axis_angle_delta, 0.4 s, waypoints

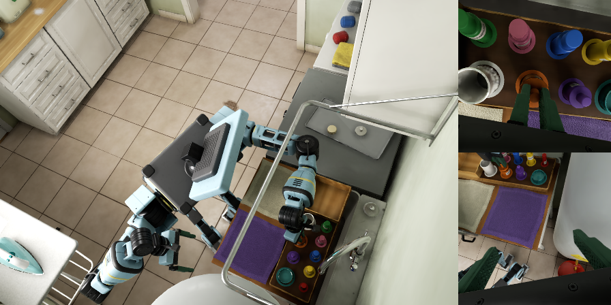R 340 -252 317, 42 40 -82, 69 -73 0, 110. L 565 97 108, 21 4 -98, 23 -97 1, 15. Base. Camera 800 -235 1596, -43 25 -87, 71 68 -16

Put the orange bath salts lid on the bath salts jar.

right position: 0.0 0.1 0.0
left position: 0.0 0.1 -0.7; gripper: 0.9
base: -0.1 0.0 0.0
